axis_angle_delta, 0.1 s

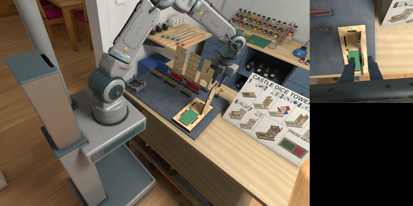R 540 -229 241, 0 0 -100, 9 -100 0, 26. Base. Camera -187 -489 754, 52 48 -71, 73 -67 9

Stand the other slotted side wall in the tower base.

position: 0.5 1.3 1.5; rotation: 0.14 0.06 -0.99 0.5
base: 0.0 0.0 0.0
